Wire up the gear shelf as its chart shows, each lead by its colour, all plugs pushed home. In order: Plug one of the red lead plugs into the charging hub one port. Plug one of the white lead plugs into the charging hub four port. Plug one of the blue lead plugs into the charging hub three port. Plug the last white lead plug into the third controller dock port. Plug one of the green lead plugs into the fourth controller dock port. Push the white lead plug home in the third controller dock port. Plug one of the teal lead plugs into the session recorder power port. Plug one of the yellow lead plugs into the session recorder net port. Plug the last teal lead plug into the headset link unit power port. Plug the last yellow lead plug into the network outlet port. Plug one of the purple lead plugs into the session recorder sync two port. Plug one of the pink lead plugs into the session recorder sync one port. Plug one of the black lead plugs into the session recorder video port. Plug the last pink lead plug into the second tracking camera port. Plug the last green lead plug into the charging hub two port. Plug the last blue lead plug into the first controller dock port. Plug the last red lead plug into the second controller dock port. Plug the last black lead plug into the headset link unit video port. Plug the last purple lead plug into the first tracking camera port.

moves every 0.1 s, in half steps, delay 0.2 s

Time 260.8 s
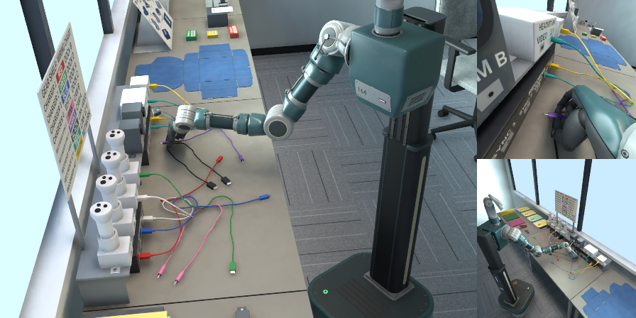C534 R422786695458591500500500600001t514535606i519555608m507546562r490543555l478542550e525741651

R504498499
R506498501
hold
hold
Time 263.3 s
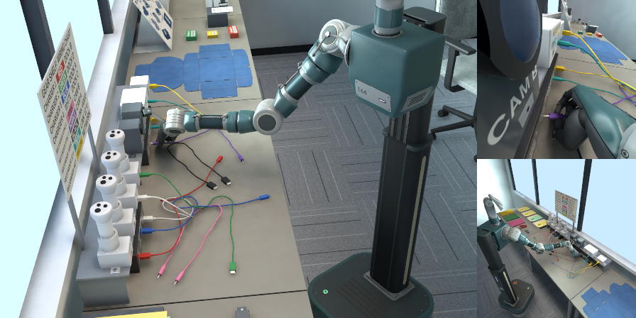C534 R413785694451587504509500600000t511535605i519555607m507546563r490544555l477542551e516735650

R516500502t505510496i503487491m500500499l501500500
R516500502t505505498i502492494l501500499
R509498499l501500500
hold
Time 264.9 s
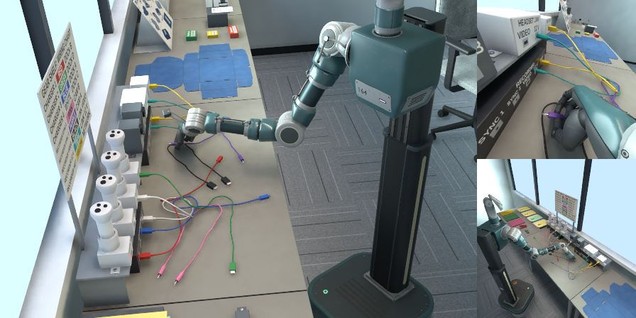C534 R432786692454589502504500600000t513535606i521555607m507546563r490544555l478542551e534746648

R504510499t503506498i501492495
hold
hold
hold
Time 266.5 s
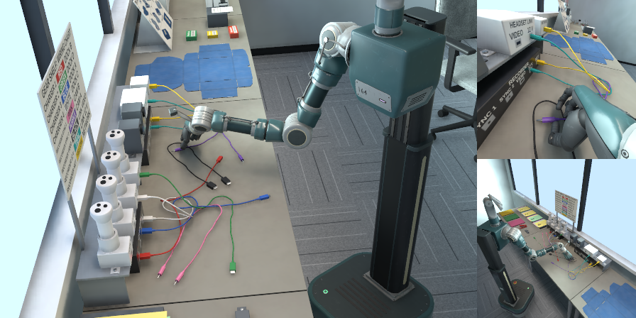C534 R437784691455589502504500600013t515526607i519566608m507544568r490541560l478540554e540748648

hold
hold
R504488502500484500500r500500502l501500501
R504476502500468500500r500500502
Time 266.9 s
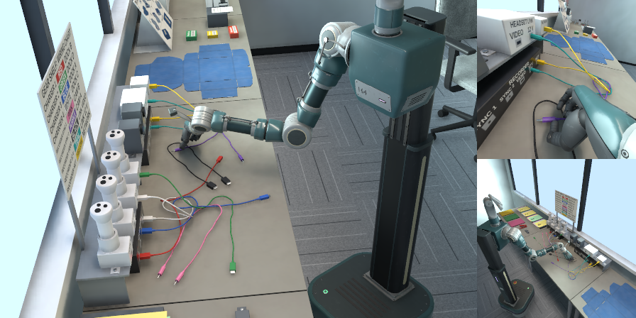C534 R436784691455589502504500600013t517527607i517566608m507543574r490541563l478539559e539748649

R505470504500460500500
R505474504498458501500r500499501
R503490505498462501500r500499501
R502506503501470502500
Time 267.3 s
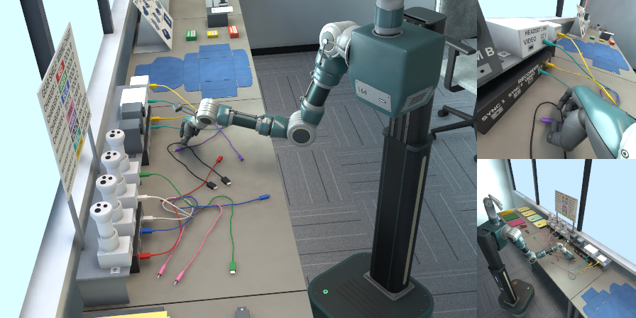C534 R437779691456590492481500598013t517527607i517566608m507543574r490541565l479539559e544749654

R501520502501484502500r500500501
R503526498500494500500
R503520498
R502510499
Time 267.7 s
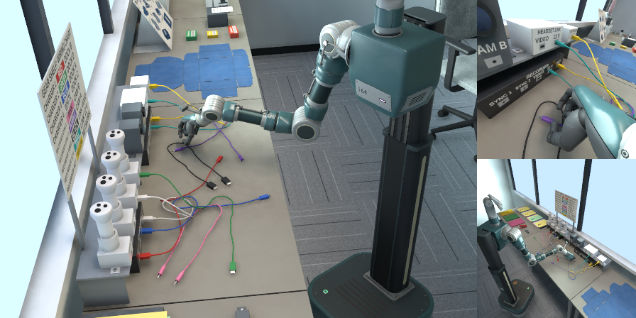C534 R437782691458589484464500593013t517527607i517566608m507543574r490540566l479539559e548750661

hold
hold
hold
R497508499
R492520498498502501500
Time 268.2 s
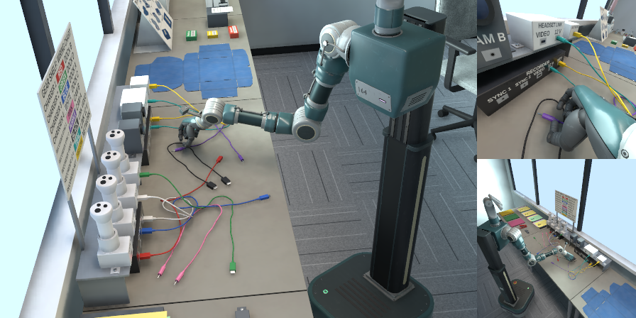C534 R437784691458589484463500593013t517527607i517566608m507543574r490540566l479539559e549750661

R491528497e489496502
R493528497
R496524498
R499516498
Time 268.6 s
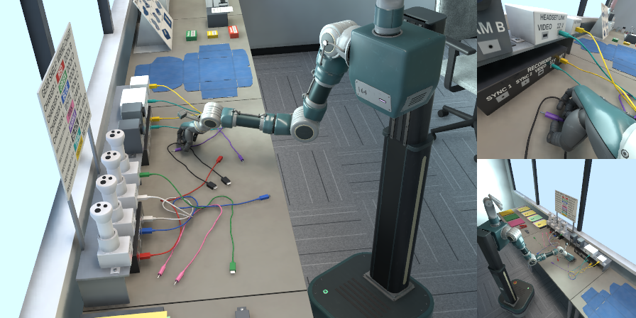C534 R435789691458589483464500593013t517527607i517566608m507543574r490540566l479539559e547750660

R502508499
hold
hold
Rt500505500i500495500
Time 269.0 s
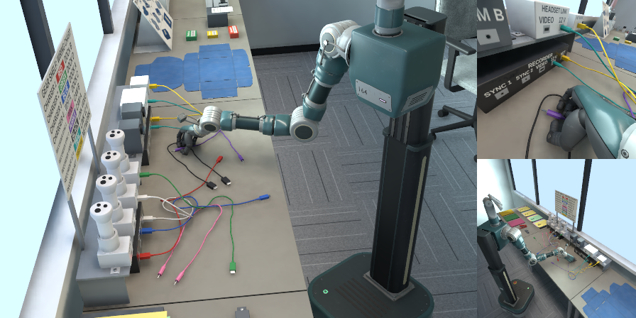C534 R434791690457589483464500593013t517527606i518566608m507543574r490540566l479539559e546749660

hold
hold
Ri501495500
R503502498
Rt500502500i501495500
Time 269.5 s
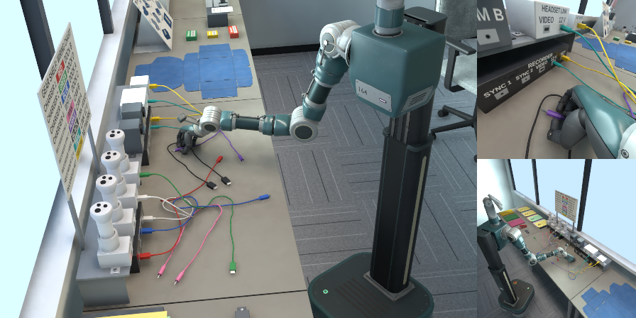C534 R434791691458589483464500593007t518531606i518562607m507543574r490540566l479539559e546749660

Rt499503500i500496500
R504498499i500496500
R504490499t500501499i500498499
R504474499t501508495i502491494m500500497r500500498l500501498
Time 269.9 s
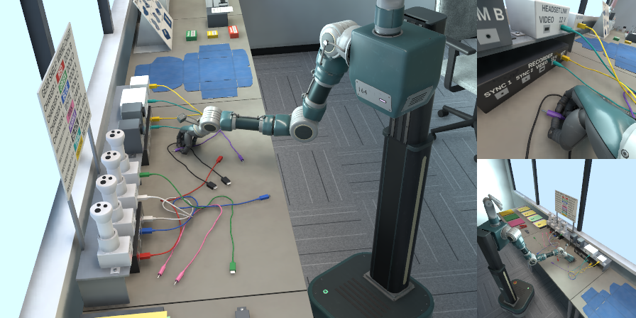C534 R434791690458589483464500593002t518533606i519557608m507543574r490540566l479539559e546749660

R503448501t502512493i503489492r500500497l501500497
R503432501t501507497i501494497m500500497l501500497
R503446501t501507497i500493497m500500497r500500497l501500497
R502472499t502507497i497493497m500500497r500500497
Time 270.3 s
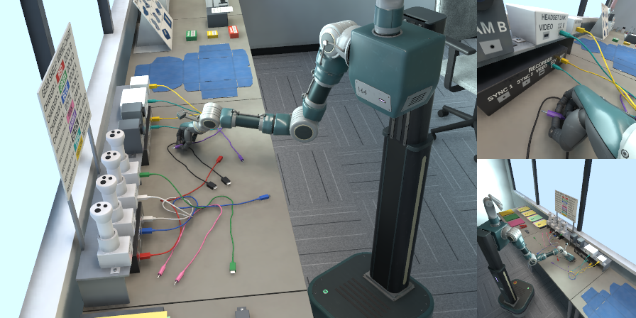C534 R434786690458589483464500593000t518534605i521556607m507543572r490541564l479539558e546749660

R502490499m500500497l500500498
Rm500500497r500500497l500500498
hold
Rm500500497r500501497l500501498
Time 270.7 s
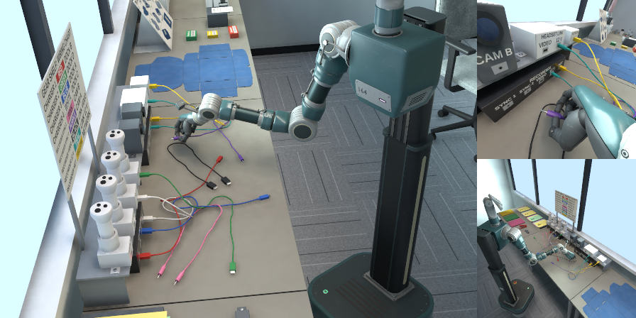C534 R434779690458589483464500593000t518535606i520556607m507543568r490540561l479539555e546749661

R503496501
R499486503500508500500
R494480506500518500500m500501498r500501498l500501499
R487504509501530497500
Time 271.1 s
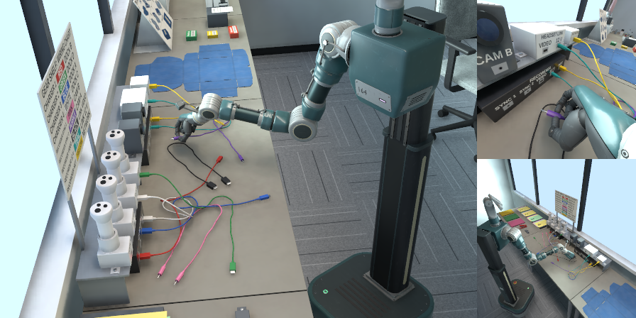C534 R434779690458589483464500593000t518535606i520556607m507543565r490541558l479540553e546749661

R482534512502536496500
R479542512501536497500t501509496m500501499r499501499l500501499e450484478
R478534510502532499500t501511495i501490495
R471520507502520499500t502510495i501491495r499501499
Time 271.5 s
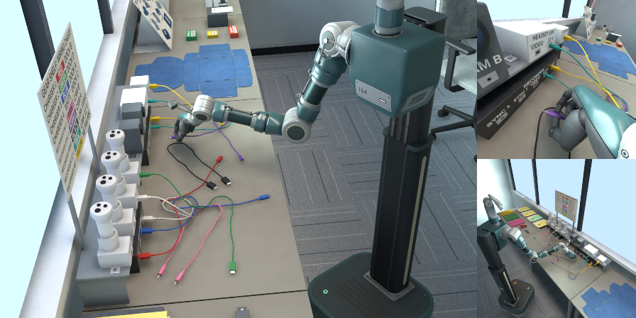C534 R431780693457590492483500599000t518535606i520556607m507544563r490542556l478541552e538747655

R466512499500510500500t502508496i501492496
R474504498i501493496r500501500
R487500499
R497498499
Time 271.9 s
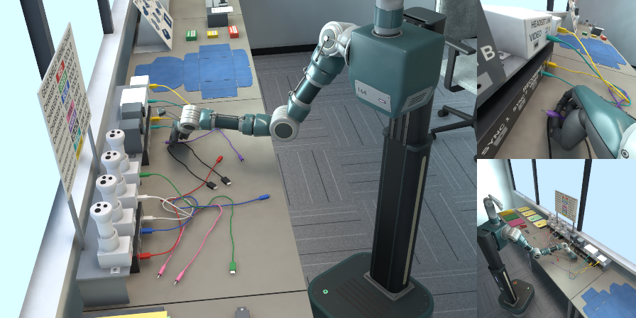C534 R425786695457590500499500600001t518535606i519556608m507545563r490543555l478542551e528743653

hold
hold
R482496498500498500500
R463496498500496500500
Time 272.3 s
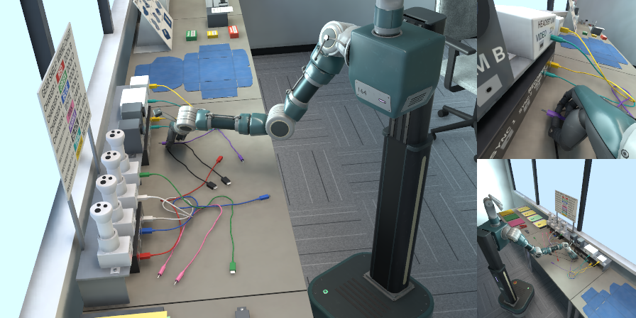C534 R423786695457590500500500600001t518535606i519556608m507545562r490543556l478542551e526742653

R463496498500496500500
R479498497
R492496498
hold
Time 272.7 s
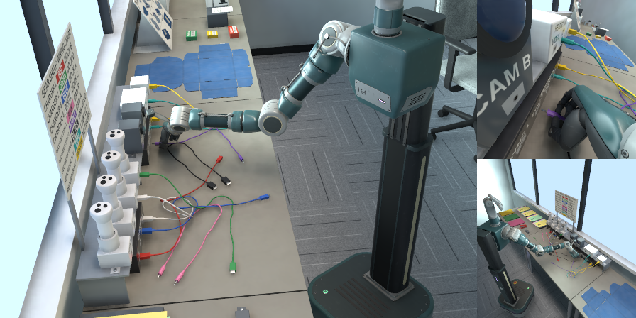C534 R416786694457590499497500600001t518535606i519556608m507545562r490543556l478542551e521738653

R502496499
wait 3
R502498499
R499498498
R494496499
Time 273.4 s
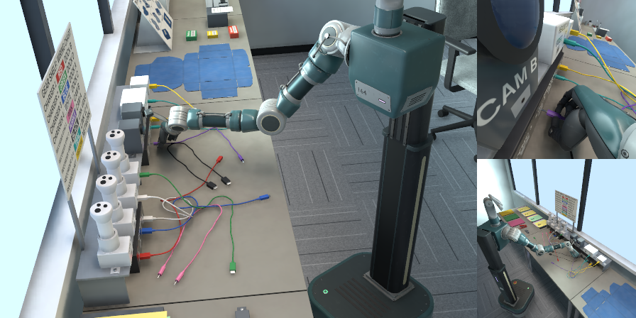C534 R415786694457590499497500600001t518535606i519556608m507545562r490543556l478542551e519737654

R496494498500504500500
R499494498500506500500
R502494499501508502500t501509495i502491495
R500492500501508502500t501511494i502489494
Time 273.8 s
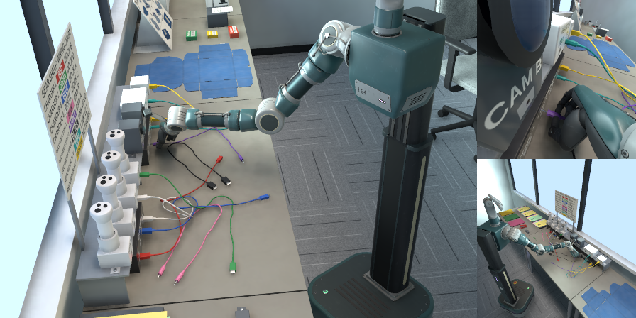C534 R414786694457590499498500600001t518535606i519556608m507545562r490543556l478542551e518736653

R502494499500506500500t502513493i503488493
Rt502511494i502489493
Rt502513493i502488492
Rt502515492i503486491
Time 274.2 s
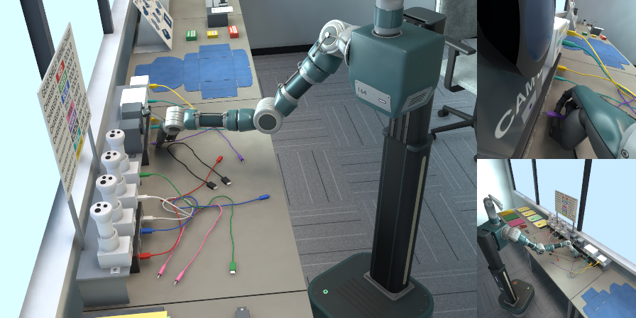C534 R414785694457590501503500600001t517535606i519556608m507545562r490543556l478542551e516735652

R500496500t503517490i504484489
R497496499t503516491i503486490
R492496498t503517490i503484489
R487496499
